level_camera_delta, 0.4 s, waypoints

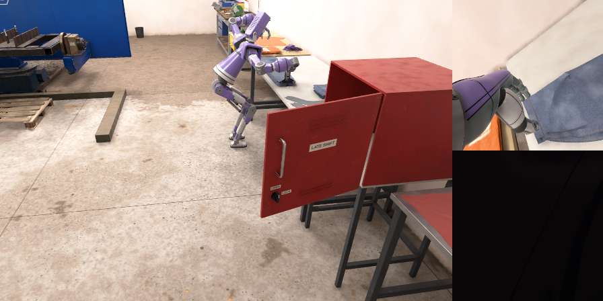R 550 894 2853, -1 100 5, -15 -5 99, 0, tips 18 51 120, 22 61 126, 5 54 124, -12 51 122. L 432 690 3726, -10 99 -1, -98 -11 -14, 52, tips 14 -13 124, 21 -80 126, 4 -80 125, -13 -80 122. Base. Camera 1742, 0 50 87, 100 0 0

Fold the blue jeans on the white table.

R500481505t504529480i497471486m500489494r500500500 L500500500500500500501t500500500i500500500m500500500r500500500
